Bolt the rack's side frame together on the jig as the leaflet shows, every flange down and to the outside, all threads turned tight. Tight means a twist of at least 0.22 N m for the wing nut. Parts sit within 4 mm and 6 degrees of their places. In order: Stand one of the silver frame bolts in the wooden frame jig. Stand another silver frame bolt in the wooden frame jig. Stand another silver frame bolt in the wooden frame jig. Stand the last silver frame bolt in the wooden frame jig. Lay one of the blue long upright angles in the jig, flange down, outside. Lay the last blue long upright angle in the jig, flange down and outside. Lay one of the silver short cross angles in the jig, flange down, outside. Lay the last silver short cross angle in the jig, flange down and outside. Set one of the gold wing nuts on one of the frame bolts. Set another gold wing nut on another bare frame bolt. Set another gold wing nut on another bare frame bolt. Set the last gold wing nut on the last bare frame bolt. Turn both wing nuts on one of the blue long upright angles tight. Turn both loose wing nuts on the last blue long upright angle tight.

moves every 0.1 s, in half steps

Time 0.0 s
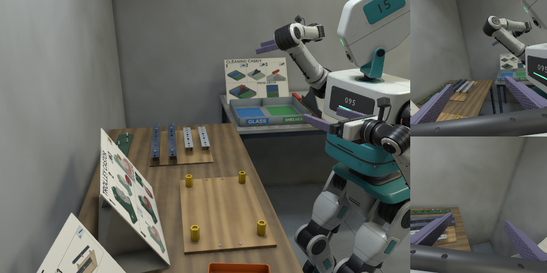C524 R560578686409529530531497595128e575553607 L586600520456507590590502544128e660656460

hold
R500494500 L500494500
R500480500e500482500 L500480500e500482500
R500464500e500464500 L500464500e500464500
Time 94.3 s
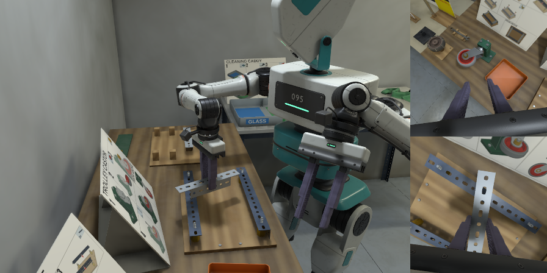C524 R498656503500600502453499588034e479600578 L548616404468586462423500564042e631598418

R530500393498526500500
R530500393498526502500
R532500392498526502500
R532502392498528500500
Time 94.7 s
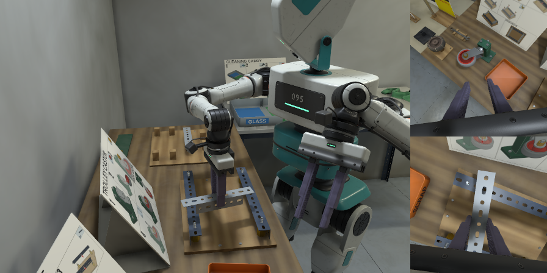C524 R505656480500600502472498596034e488599555 L548616404468586462423500564042e631598418

R532502396496530499500
R528500405496528501500
R524500419498522502500
R515502452
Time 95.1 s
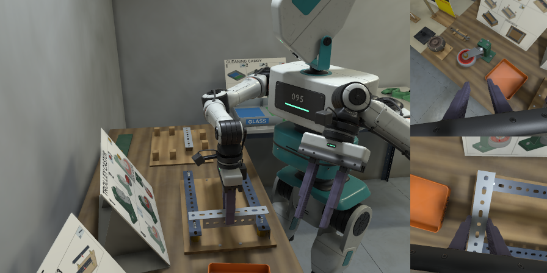C524 R511656461500600502490498599034e504596536 L548616404468587462423500564042e631598418

hold
R496498499496502499500
hold
hold
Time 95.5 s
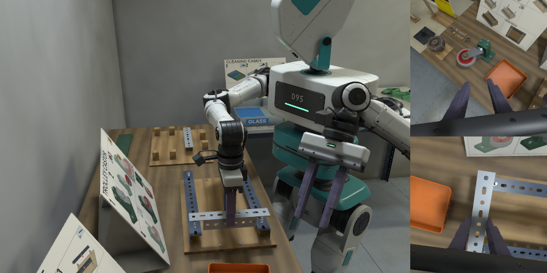C524 R511656461500600500491500600034e505596535 L548616404468586462423500564042e631598418

R501506518500498500500
R501510536
R498516540
R500520530
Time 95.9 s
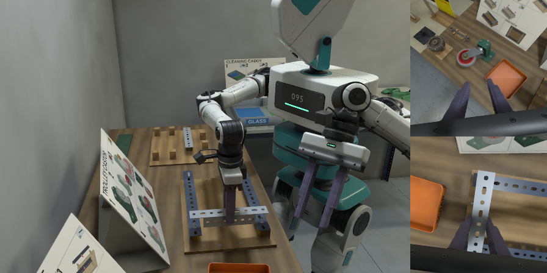C524 R511659467500600500490500600034e499599541 L548616404468586462423500564042e631598418

R502522514
R501526504
R502528500
R500524500
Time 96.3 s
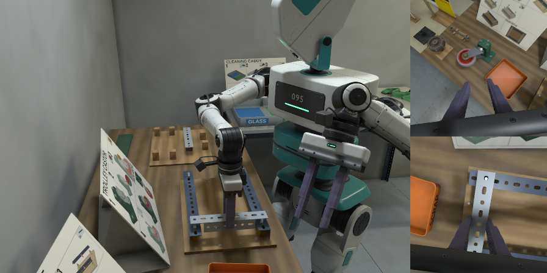C524 R511665468500600500490500600034e498602542 L548616404468587462423500564042e631598418

R500518500
R500512500
R500510500
R500508500
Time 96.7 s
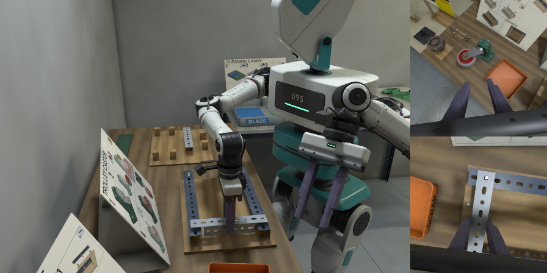C524 R511668469500600500490500600034e498603542 L548616404468586462423500564042e631598418

R500504500
hold
hold
R500506500
R500512500
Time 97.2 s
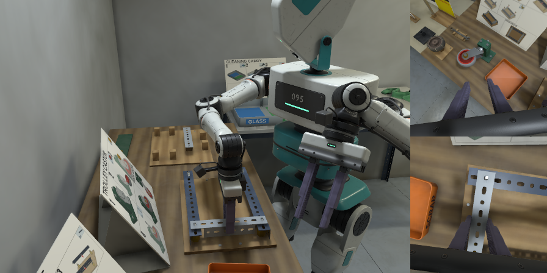C524 R511669469500600500490500600034e498604542 L548616404468586462423500564042e631598418

R500512500
R500506500
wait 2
R500500500500500500516
R500502500
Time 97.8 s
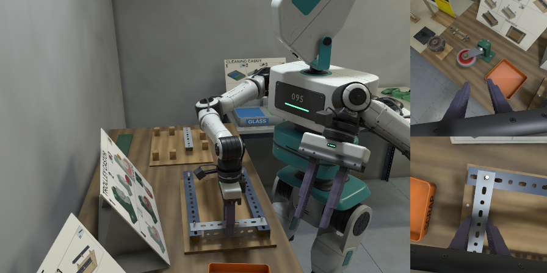C524 R511671469501600500490500600034e498605543 L548616404468586462423500564042e631598418

hold
hold
hold
hold
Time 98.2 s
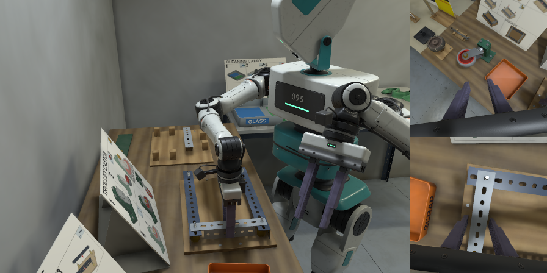C524 R511671469501600500490500600050e498605543 L548616404468586462423500564042e631598418

R500470502
R499442508500498500500
R492440537500490500500
R483456572500480500500
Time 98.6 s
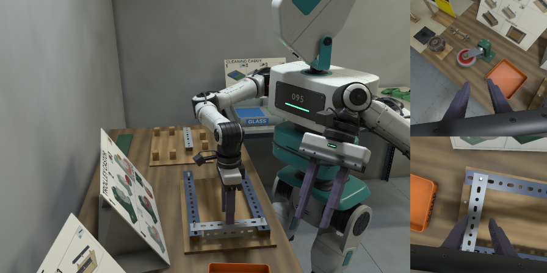C524 R510661474500600500485500599050e495601545 L548616404468586462423500564042e631598418

R476470593500474500500
R477480602500472498500
R476486604502472498500
R476488604502472498500
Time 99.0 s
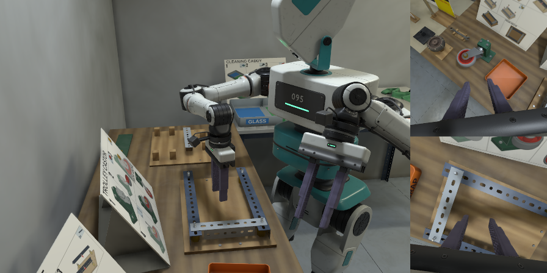C524 R504656496500600499465501594050e483600565 L548616404468586462423500564042e631598418

R476490606502470498500
R476492606502470500500
R476492606502472500500
R476494606502472498500
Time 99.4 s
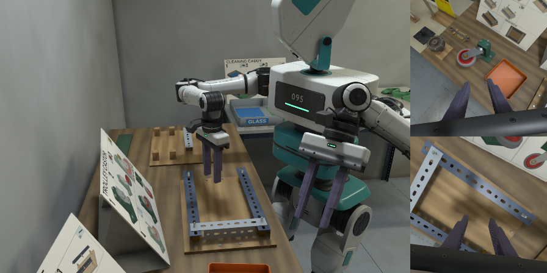C524 R499654518500600499446501584050e478600587 L548616404468587462423500564042e631598418

R476496606502472498500
R478498606502472498500
R478498606502470500500
R476498606502470500500
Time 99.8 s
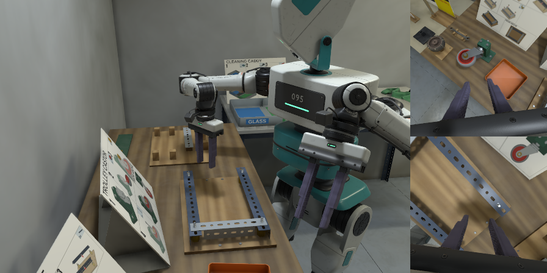C524 R494653541500600499428501570050e479599611 L548616404468587462423500564042e631598418

R476500606502472500500
R476502604502472498500
R476502604502472498500
R476502604502472500500
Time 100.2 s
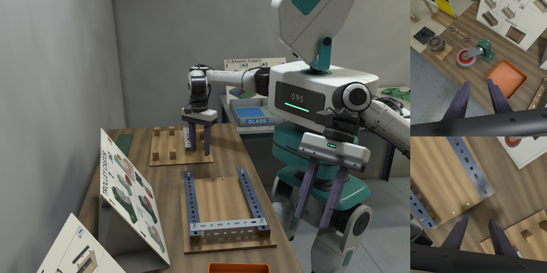C524 R489654564500600499415501553050e490597636 L548616404468587462423500564042e631598418

R476504604502472500500
R476504604502472500500
R478506604502472500500
R478506604500472500500
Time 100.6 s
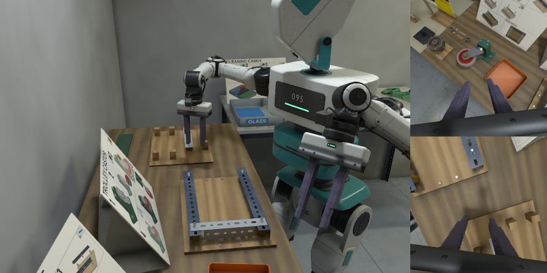C524 R484655587500600500406500534050e507593655 L548616404468587462423500564042e631598418

R476508604500472500500
R474510603502472500500
R476514604502474500500e570484531
R477514602502472500500e569488528
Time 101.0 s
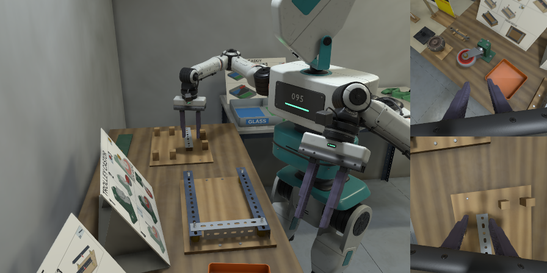C524 R479657609500600500401500515050e525587666 L548616404468587462423500564042e631598418

R477514602500470500500e558488519
R479516602500470500500e551488514
R480514592502472500500e539492510
R483510574502478500500e525494506
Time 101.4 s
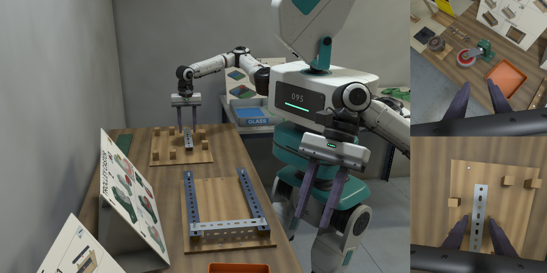C524 R474660630501600499400501493050e537585669 L548616404468586462423500564042e631598418

R490506543502488500500
R496502514
hold
hold
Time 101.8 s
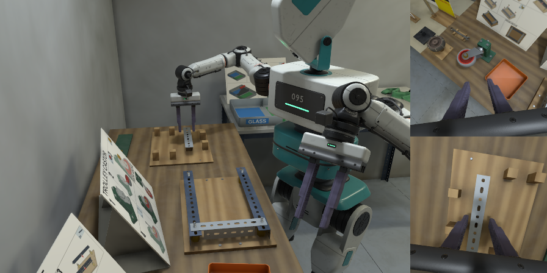C524 R473661633501600500400501490050e538584670 L548616404468586462423500564042e631598418

R502522498
R504544499500500502500
R504550501
R502544500
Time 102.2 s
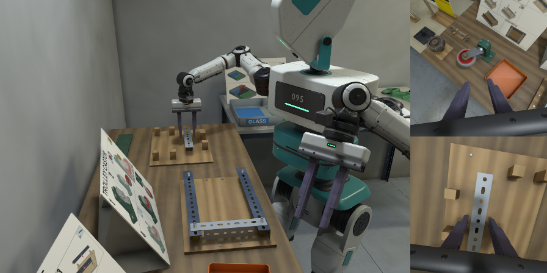C524 R474669633500600500400500490050e538584669 L548616404468586462423500564042e631598418

R500532500
R500520500
R500508500
hold
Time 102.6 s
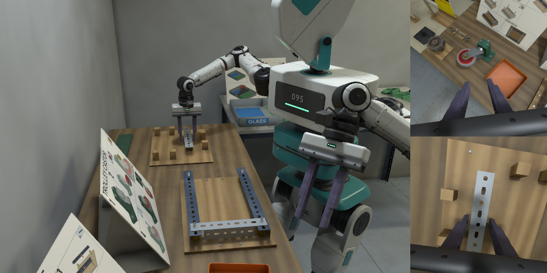C524 R474673633500600500400500490050e537584669 L548616404468586462423500564042e631598418

hold
R500500500500500500460
R500500500500500500460
R500500500500500500460
R500500500500500500464
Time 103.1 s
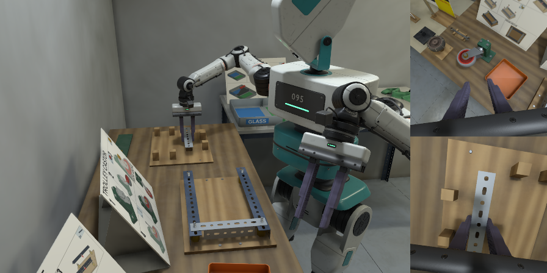C524 R474673633500600500400500490034e537584669 L548616404468586462423500564042e631598418

hold
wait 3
R500468500e512506504
R499440494500498500500
R497436465500484500500
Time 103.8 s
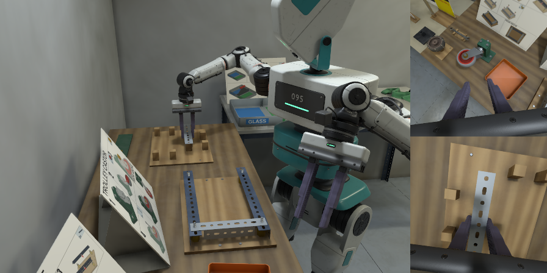C524 R474667633500600500401500490034e538585670 L548615404468586462423500564042e631598418

R494450430500466500500
R492470404500452500500
R496486392500448500500
R502494389500446500500
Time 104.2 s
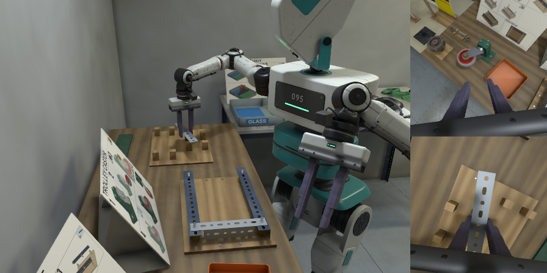C524 R473660614500600500409500459034e527587666 L548616404468587462423500564042e631598418

R508496390500444500500
R518498392498442500500
R526500393498442500500
R536502396500442500500
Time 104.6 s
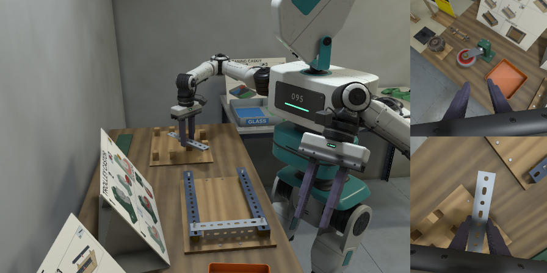C524 R477659591499600500435500424034e510592658 L548616404468586462423500564042e631598418

R545502402500442500500
R555502405498444498500
R560504410498446498500e437520432
R565508415500448500500e440516428
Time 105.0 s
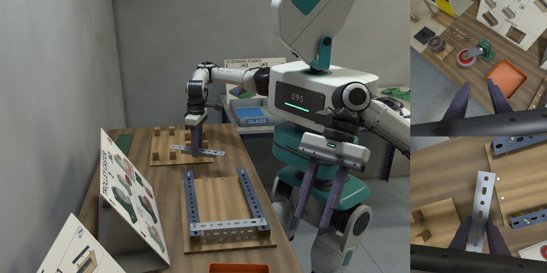C524 R488660570500600500472500404034e496597644 L548616404468586462423500564042e631598418

R566508421500450500500
R563508433498454498500
R551508445498462498500
R531504468498478500500
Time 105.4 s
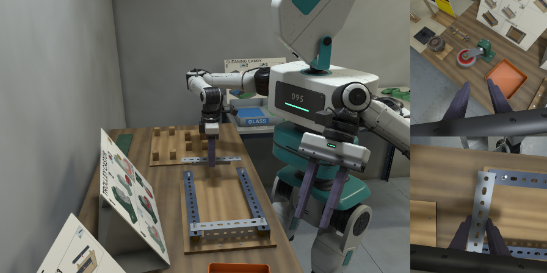C524 R501662555500600500507500400034e485601628 L548616404468586462423500564042e631598418

R512500490500492500500
hold
hold
hold
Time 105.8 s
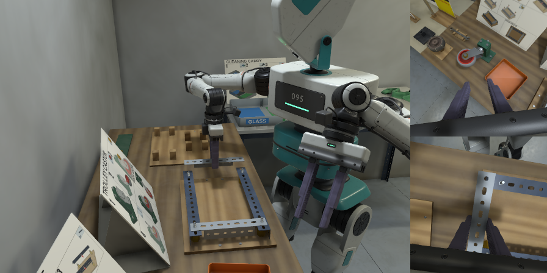C524 R503662553500600500510500401034e485602626 L548616404468586462423500564042e631598418

hold
R501502480
R504506462
R505508456
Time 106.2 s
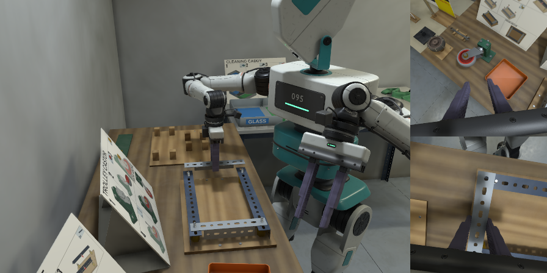C524 R503663548500600501510501401034e483603621 L548616404468587462423500564042e631598418

R504508460498500500500
R502510476
R501512490
R500512498
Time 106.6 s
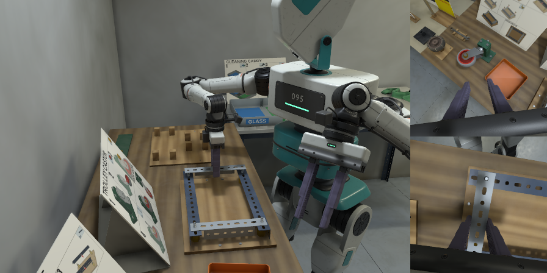C524 R504666544500600500510500401034e481605615 L548616404468586462423500564042e631598418

R500510500
R500508500
R500508500
hold
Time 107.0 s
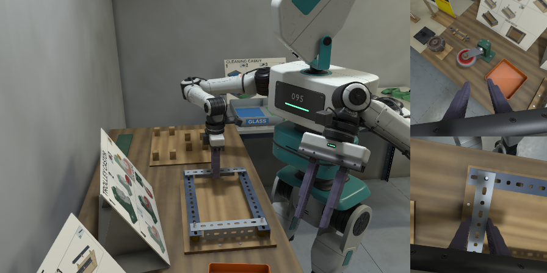C524 R503668544500600500510500401034e481606616 L548616404468586462423500564042e631598418

hold
hold
R500506500
R500512500
R500512500
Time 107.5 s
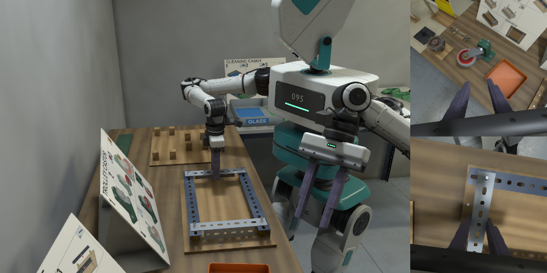C524 R503670544500600500510500401034e482607616 L548616404468586462423500564042e631598418

R500508500
R500504500
hold
hold
R500500500500500500516
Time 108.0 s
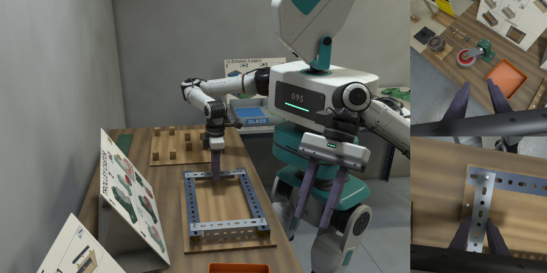C524 R503671544500600500510500401034e482607616 L548616404468586462423500564042e631598418

hold
hold
hold
hold
hold
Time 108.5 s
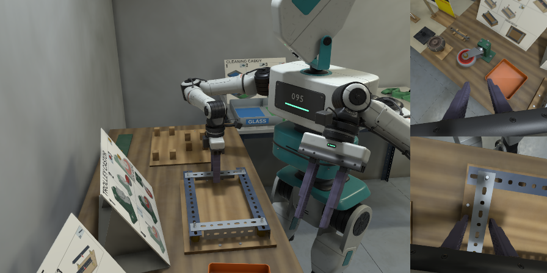C524 R503671544500600500510500401050e482607616 L548616404468586462423500564042e631598418

R500470500
R495442507500504498500
R477446533501520494500
R458468563501538492500
